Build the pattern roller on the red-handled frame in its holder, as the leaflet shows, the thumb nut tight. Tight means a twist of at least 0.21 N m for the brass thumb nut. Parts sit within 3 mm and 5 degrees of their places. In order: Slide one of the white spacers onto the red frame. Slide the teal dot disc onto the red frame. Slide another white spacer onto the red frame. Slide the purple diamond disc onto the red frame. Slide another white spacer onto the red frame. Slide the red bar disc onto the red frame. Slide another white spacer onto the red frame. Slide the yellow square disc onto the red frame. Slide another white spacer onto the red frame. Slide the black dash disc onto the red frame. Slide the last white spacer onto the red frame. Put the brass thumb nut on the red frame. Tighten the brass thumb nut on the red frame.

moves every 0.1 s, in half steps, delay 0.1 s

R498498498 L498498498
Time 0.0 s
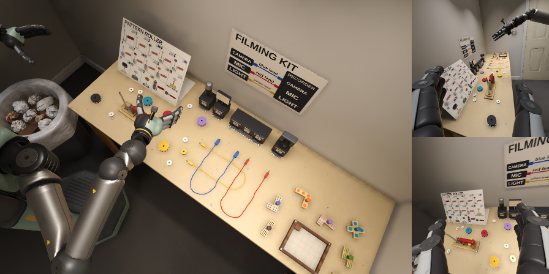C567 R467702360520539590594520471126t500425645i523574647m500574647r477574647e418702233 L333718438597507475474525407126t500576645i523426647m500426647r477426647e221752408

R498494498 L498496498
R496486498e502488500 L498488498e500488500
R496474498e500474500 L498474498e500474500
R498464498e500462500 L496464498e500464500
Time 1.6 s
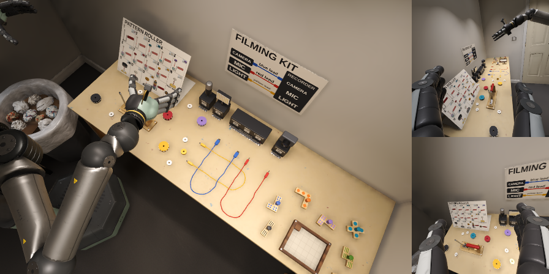C567 R467673360519539590594520471126t500425645i523574647m500574647r477574647e419675233 L333688438596507475474525407126t500576645i523426647m500426647r477426647e221725408

R498456498e502460500 L498458498e500460500
R498456498e502460500 L496458500e500458500
R496460498e500460500 L496460498e500460500
R496460498e500460500 L498460498e500462500
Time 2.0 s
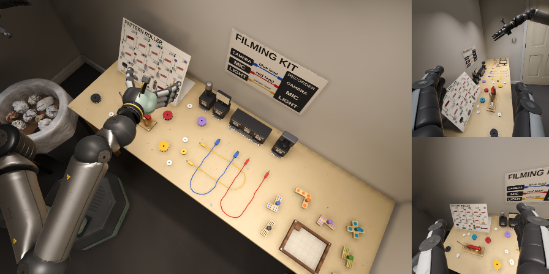C567 R467664360519539590594520471126t500425645i523574647m500574647r477574647e419666233 L333680438597507475474525407126t500576645i523426647m500426647r477426647e221716408

R498464498e500462500 L498464498e500464500
R498472498e500468500 L498472498e500468496
R498484498e500478500 L498484498e498478496
Le500492498
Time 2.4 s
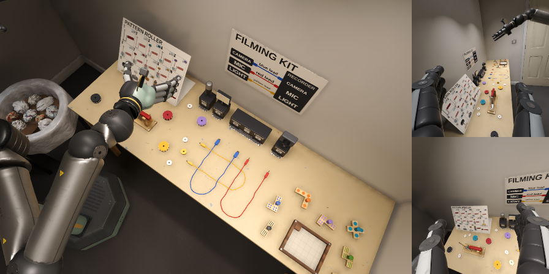C567 R467657360519539590594520471126t500425645i523574647m500574647r477574647e419658233 L333673438597507475474525407126t500576645i523426647m500426647r477426647e221708408

R496498498
hold
hold
L496498498
B500498500
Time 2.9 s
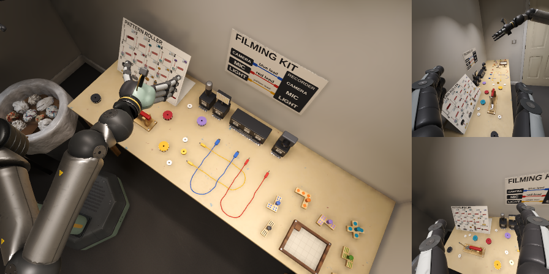C567 R467657360519539590594520471126t500425645i523574647m500574647r477574647e418657232 L333673438596507475474525407126t500576645i523426647m500426647r477426647e221707408

B501493499
B501486497
B502479495
B503472493
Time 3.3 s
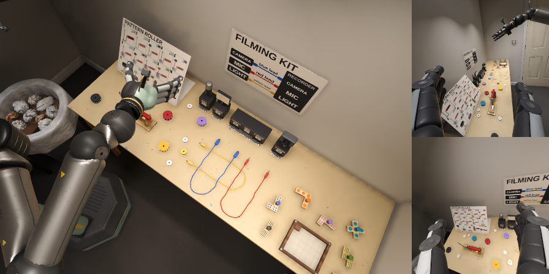C567 R470657358520539590594519471126t500425645i523574647m500574647r477574647e421657231 L336673437596507474473525407126t500576645i523426647m500426647r477426647e224707407

B504465492
B504458491
B504453490
B505447488
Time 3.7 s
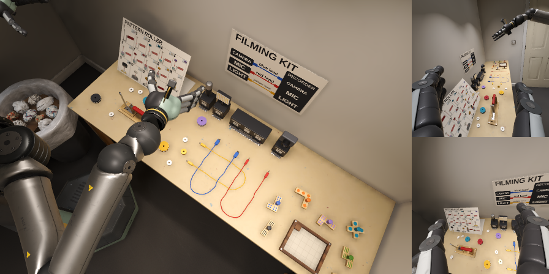C567 R488657350522539589593520468126t500425645i523574647m500574647r477574647e433657226 L356673433596507472471525408126t500576645i523426647m500426647r477426647e240707406

B506443487
B506440487
B506437486
B506434485
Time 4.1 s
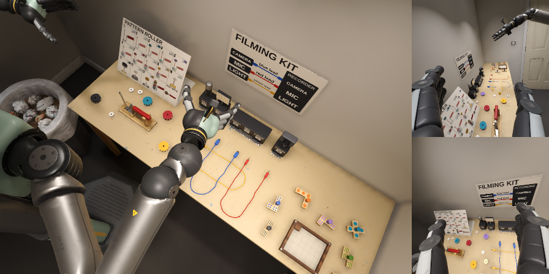C567 R514657338526539589592520465126t500425645i523574647m500574647r477574647e454657215 L386673425595507468467525409126t500576645i523426647m500426647r477426647e268707403

B506432485
B506431485
B506430484
B506432485
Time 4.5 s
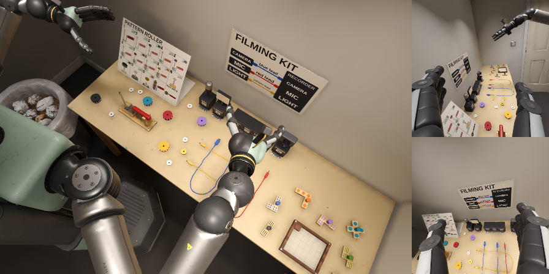C567 R544657321530539587590520461126t500425645i523574647m500574647r477574647e478657202 L419673414593507464463525410126t500576645i523426647m500426647r477426647e300707398

B506435486
B506437486
B506441487
B505445487
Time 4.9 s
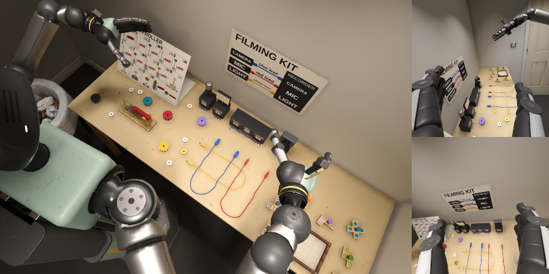C567 R572657304533539586588520457126t500425645i523574647m500574647r477574647e501657188 L452673402591507460459525412126t500576645i523426647m500426647r477426647e332707391

B505450489
B504455490
B504460491
B503468492
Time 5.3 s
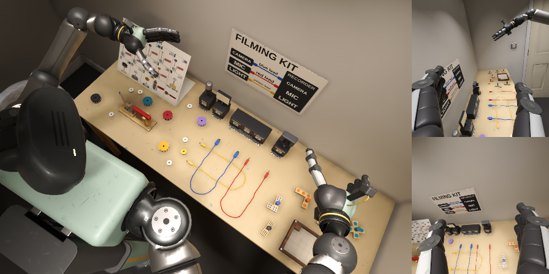C567 R593657290536539585587520454126t500425645i523574647m500574647r477574647e519657176 L476673392590507457456525413126t500576645i523426647m500426647r477426647e357707385

B503474494
B502481496
B501488498
hold
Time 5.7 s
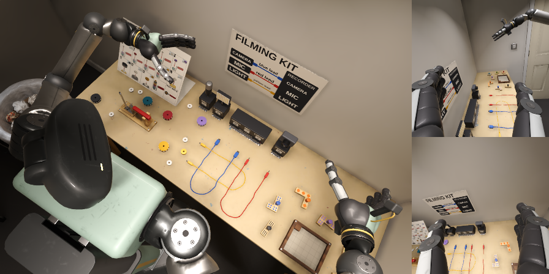C567 R603657283538539584586520453126t500425645i523574647m500574647r477574647e528657169 L487673387589507455455525414126t500576645i523426647m500426647r477426647e370707382

hold
hold
hold
hold
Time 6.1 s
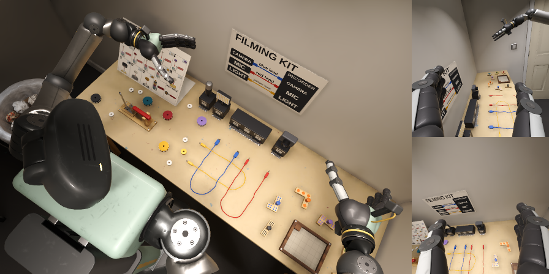C567 R602657283538539584586520453126t500425645i523574647m500574647r477574647e528657169 L487673388589507455455525414126t500576645i523426647m500426647r477426647e371707381

hold
hold
hold
hold
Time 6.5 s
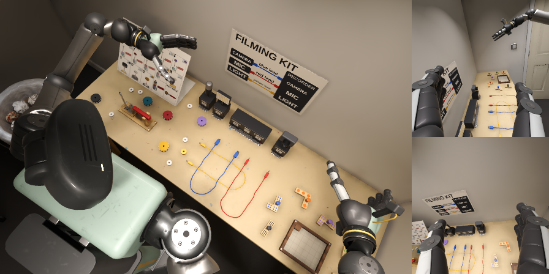C567 R603657283538539584586520453126t500425645i523574647m500574647r477574647e529657169 L488673387589507455455525414126t500576645i523426647m500426647r477426647e371707381

hold
Li500495498r500495498
Li500487494r500487494
Li500481490r500481490
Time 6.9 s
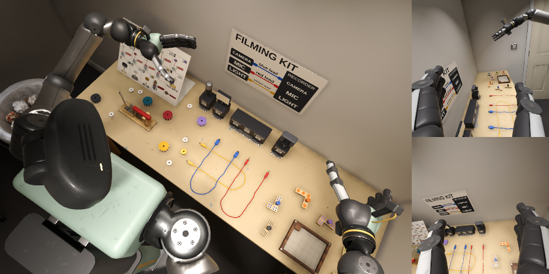C567 R603657283538539584586520453126t500425645i523574647m500574647r477574647e529657169 L487673387589507455455525414126t500576645i523423646m500426647r477423646e371707381

Li500485491r500485491
Li500487491r500487491
Li500488491r500488491
hold
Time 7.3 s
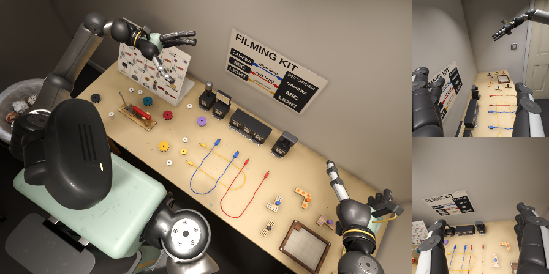C567 R603657283538539584586520453126t500425645i523574647m500574647r477574647e529657169 L487673387589507455455525414126t500576645i523404635m500426647r477404635e371707381

hold
L494516492504506506500t500498500m500502500
L491538482507514514500t500495500m500505500
L489564469511524525500t500492500m500508500e501458524
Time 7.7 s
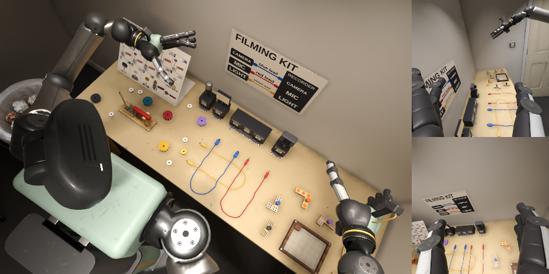C567 R603657283538539584586520453126t500425645i523574647m500574647r477574647e529657169 L487676386587511453451525416126t500574645i523398629m500427647r477398629e371707382

L488588459517534533500t500490500m500510500e497428534
L484602455522538535500t500490500m500510500e496408538
L484604455525538533500t500491500m500511500e510406536
L484604455527536531500t500493500m500511500e525412533
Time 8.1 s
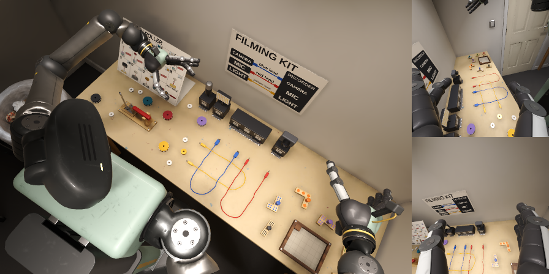C567 R603657283538539584586520452126t500425645i523574647m500574647r477574647e529657169 L484696377568536436428521434106t500563645i523397629m500440647r477397629e371693388

L484604455529536527500t500494500m500511500e537418530
L484606453531538525500t500494499m500511500e551424526
L484606453533538523500t500493499m500511495e563436523
L484608455537538522500t500492500m500511491e569458513
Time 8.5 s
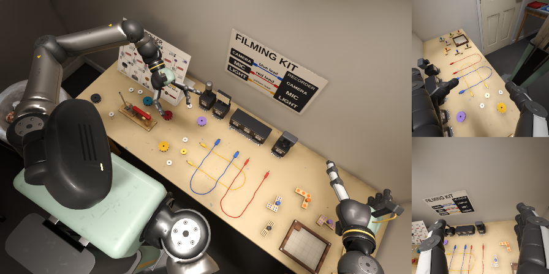C567 R603657283538539584586520452126t500425645i523574647m500574647r477574647e529657169 L481719368540561432409516461085t500556645i523397629m500453647r477397629e378676394

L484608453539538518500t500492500m500511487e574472511
L482606451539538514500t500491497m500510488e572478507
L482606453540538512500t500491494m500510492e576492503
L484606453540540508500t500491491m500504497e580508498
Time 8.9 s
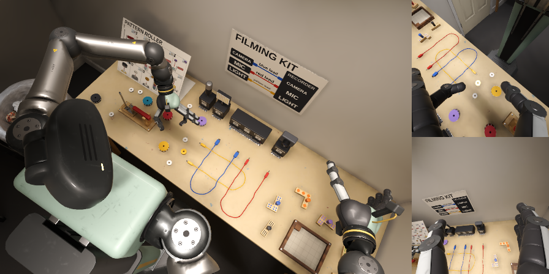C567 R603657283538539584586520453126t500425645i523574647m500574647r477574647e528657169 L477743358513583445401511493060t500546644i523397629m500468632r477397629e393669397

L484604453538540504500t500491488m500503499e576518493
L484604451538540500500t500490489m500503500
L482606453538538496500t500490492
L482604455538538494500t500492496
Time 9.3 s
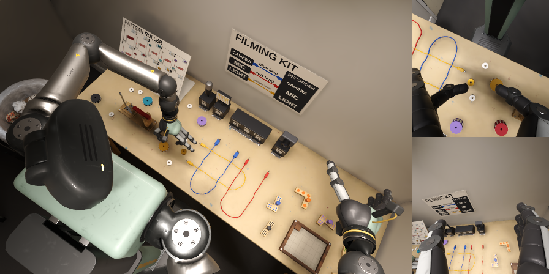C567 R603657283538539584586520452126t500425645i523574647m500574647r477574647e528657169 L474767349498595469403506525043t500534631i523397629m500473631r477397629e409672395

L482604455536538492500t500500503i500501501m500508497r500501501
L486590461530532491500t500506503i500500499m500501500r500500499e557550473
L487576469522524491500t500502500e535552476
L491556482514516493500t500498498e519544481
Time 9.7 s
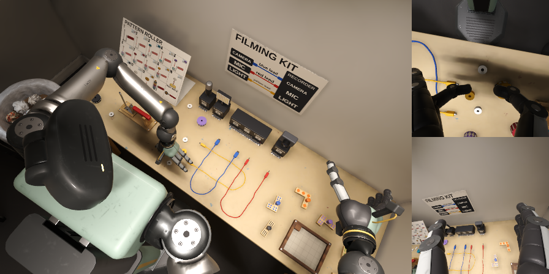C567 R603657283538539584586520453126t500425645i523574647m500574647r477574647e529657169 L471788341498600494413501550038t500532631i523399630m500477630r477399630e423683390

L493540488510510496500t500497498i500498498r500498498
L496522494
L498510498t500496500
L498504500500500498500
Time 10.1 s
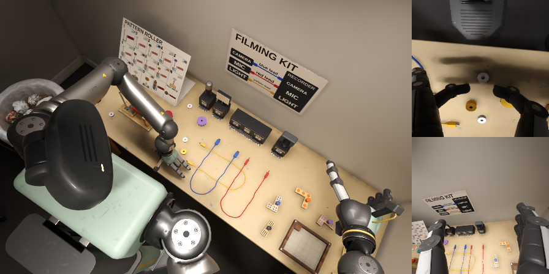C567 R603657283538539584586520453126t500425645i523574647m500574647r477574647e529657169 L470796339499600500417500555037t500530629i523401633m500475631r477401633e427690387

Lt500497500
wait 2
Li500496496r500496496
hold
L496498498
hold
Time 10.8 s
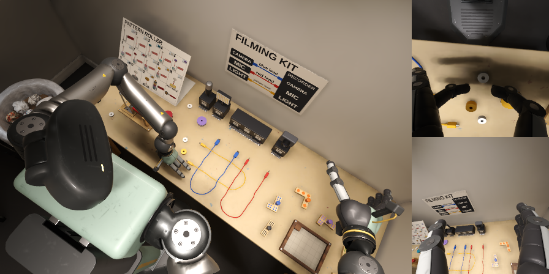C567 R603657283538539584586520453126t500425645i523574647m500574647r477574647e529657169 L470797339500600500417500556034t500527629i523401632m500475631r477401633e426691387

hold
hold
L496506502
L494516502
L492528502
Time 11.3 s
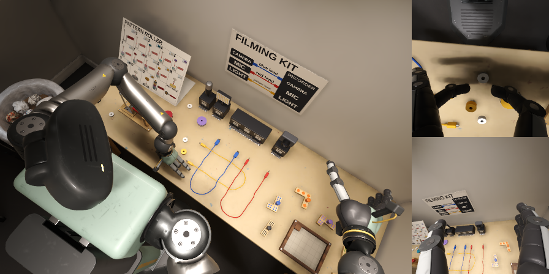C567 R603657283538539584586520453126t500425645i523574647m500574647r477574647e529657169 L470797339500600500417500556034t500527629i523401633m500475631r477401633e426691387

L492534502
L494528504
L496518500r500496496
Li500496496
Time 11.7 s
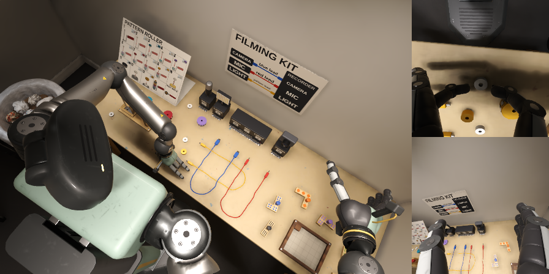C567 R603657283538539584586520453126t500425645i523574647m500574647r477574647e529657169 L469804339500600500417500556034t500527629i523401633m500475631r477401633e424695386

hold
hold
L496500500r500496496
L496504500i500496496
L498506500
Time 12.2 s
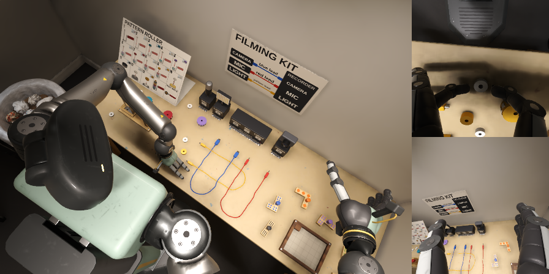C567 R603657283538539584586520453126t500425645i523574647m500574647r477574647e529657169 L469805339500600500417500556034t500527629i523402633m500475631r477402633e424696386

L498504500
L498504498r500496496
L498506498i500496496
L498506500
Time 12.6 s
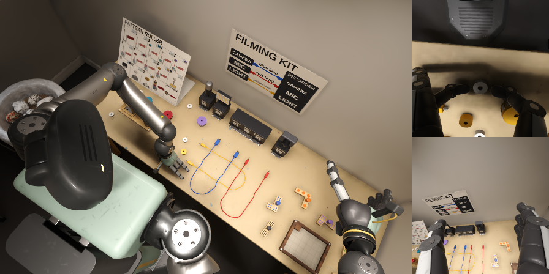C567 R603657283538539584586520453126t500425645i523574647m500574647r477574647e529657169 L469806339500600500417500556034t500527629i523402633m500475631r477402633e424696385

L498504500r500494494
L498504500
L498506500i500496496r500496496
L498506500i500496497r500496496
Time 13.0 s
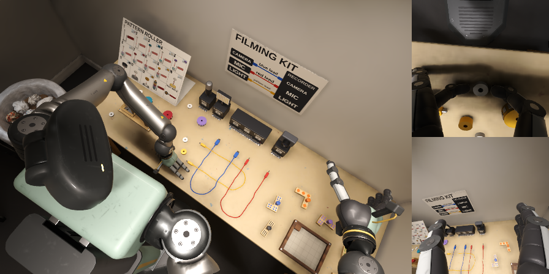C567 R603657283538539584586520453126t500425645i523574647m500574647r477574647e529657169 L469807339500600500417500556034t500527629i523402633m500475631r477401632e424697385

L498498500r500497498
Li500496496
Li500495495r500495496
Li500496496r500498498
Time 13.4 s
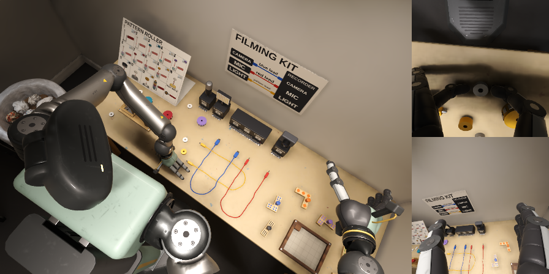C567 R603657283538539584586520453126t500425645i523574647m500574647r477574647e529657169 L469807339500600500417500556034t500527629i523400632m500475631r477399631e424697385

Li500497498
Lr500499499
Lt500498500m500502500r500498498
L498496500t500495500m500505500r500498498
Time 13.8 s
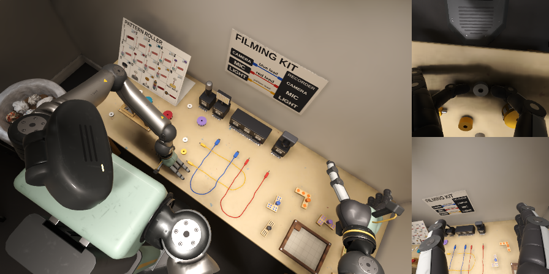C567 R603657283538539584586520453126t500425645i523574647m500574647r477574647e529657169 L469808339500600500417500556034t500527629i523399630m500475631r477399631e424697385

L500494502t500491500i500499499m500508500
Lm500507500
Lt500499499i500501501m500503499r500499499
L498498500t500500498i500505505m500504497r500501501
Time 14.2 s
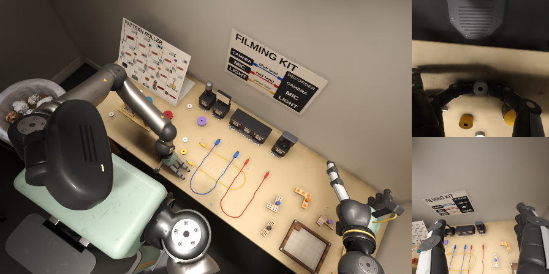C567 R603657283538539584586520453126t500425645i523574647m500574647r477574647e529657169 L469807340500600500417500556022t500520629i523398629m500481631r477400631e424697385

Li500506505r500502502
Lt500498499m500504498r500503502
Li500503502m500503500r500503502
Lt500497500r500502502
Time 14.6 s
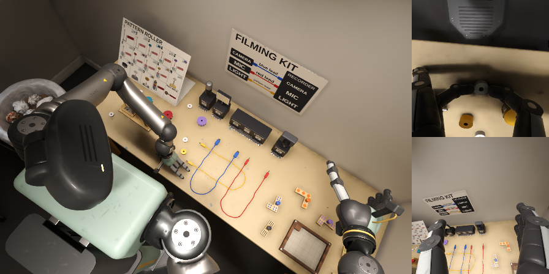C567 R603657283538539584586520453126t500425645i523574647m500574647r477574647e529657169 L469807340500600500417500556021t500521628i523405636m500483629r477403634e424697385

L498496500i500499499r500505503
L496488500t500496499m500504499
L494472502m500505498
L492454506500494500500t500496498i500498499m500506498r500505503
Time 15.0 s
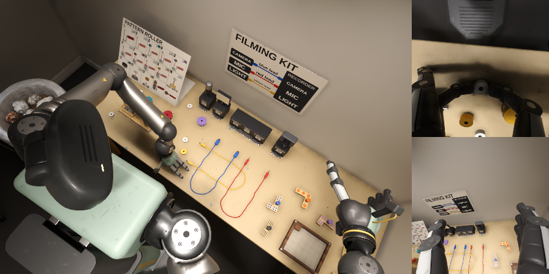C567 R603657283538539584586520453126t500425645i523574647m500574647r477574647e529657169 L469806340500600500417500556020t500520629i523408638m500483630r477408637e424696385

L473438525500476500500t500495498i500499499m500507497r500506504
L454428546500458500500i500501500m500508497r500506504
L439434561500448500500i500502501r500507504e418448534
L435444565500442502500t500494497i500506504r500506503
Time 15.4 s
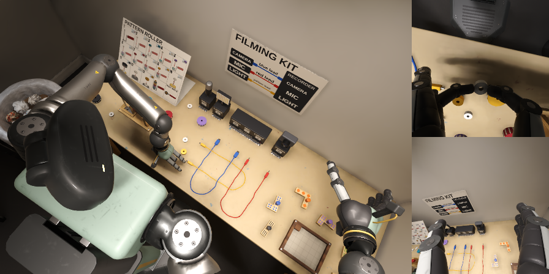C567 R603657283538539584586520453126t500425645i523574647m500574647r477574647e529657169 L464793345500600500409500541020t500520629i523409638m500483630r477414641e416689391

L433450567500440502500i500507504r500505502
L435454565500442500500r500504502
L435456565500442500500
L435456565500440502500i500504502r500502501
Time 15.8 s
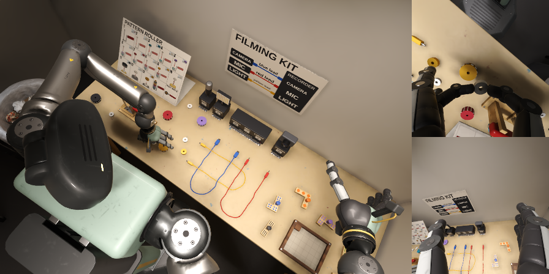C567 R603657283538539584586520453126t500425645i523574647m500574647r477574647e529657169 L450782360500600500400500497020t500520629i523416642m500483630r477420644e394680395

L435458567500440502500e406464490
L435460567500442500500i500504502e407460484
L437460565500442500500
L435460567500440500500
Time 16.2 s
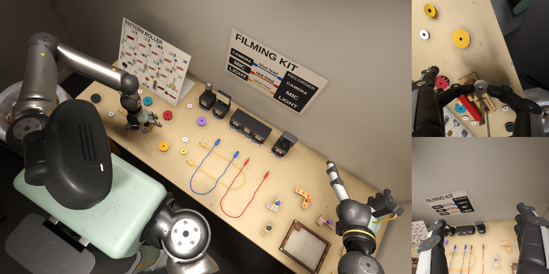C567 R603657283538539584586520453126t500425645i523574647m500574647r477574647e529657169 L436773374500600500411500454020t500520629i523419644m500483630r477422645e372672393

L435462565500442500500
L433460567500442502500
L435460565500442502500i500502500
L435460567502440500500
